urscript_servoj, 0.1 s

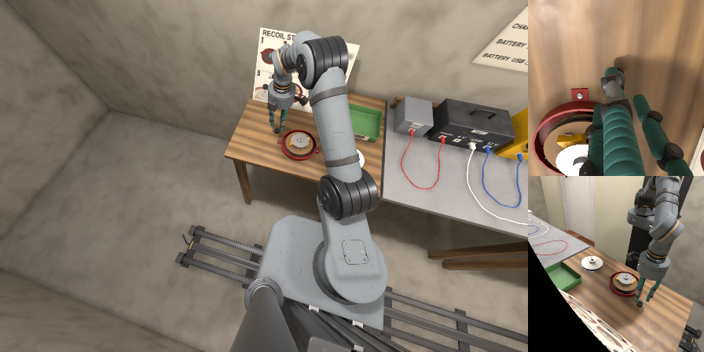R joints -19 -15 51 80 -15 57 -115, 580 297 860, 0 0 -100, 73 68 0, 40. Torso joints 749. Base. Camera -1 187 1561, 41 12 -90, 29 -96 0
servoj([-0.3310, -0.2542, 0.8862, 1.3972, -0.2657, 0.9962, -2.0005])
rq_move(176)
set_torso([0.749])
set_base([0.000, 0.000, 0.0000])

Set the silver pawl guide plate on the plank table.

servoj([-0.3165, -0.2437, 0.7668, 1.4824, -0.2781, 1.0471, -1.8859])
set_base([0.000, 0.000, 0.0002])
